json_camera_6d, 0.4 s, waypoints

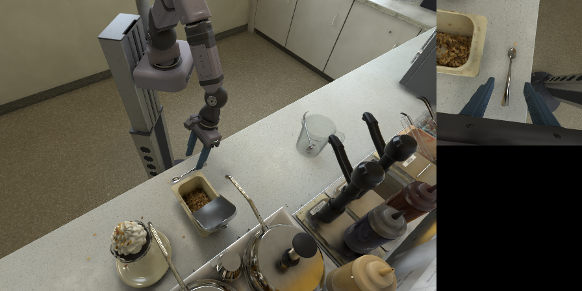R -89 52 889, -30 72 62, -57 -66 49, 61. Camera 806, 3 -61 -79
{"arm": {"position": [-0.089, 0.052, 0.889], "rotation": [-0.765, 0.205, -0.611, -0.569, -0.661, 0.490], "gripper": 0.061}}

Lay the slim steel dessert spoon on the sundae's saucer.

{"arm": {"position": [-0.089, 0.066, 0.908], "rotation": [-0.764, 0.200, -0.613, -0.570, -0.655, 0.496], "gripper": 0.029}}
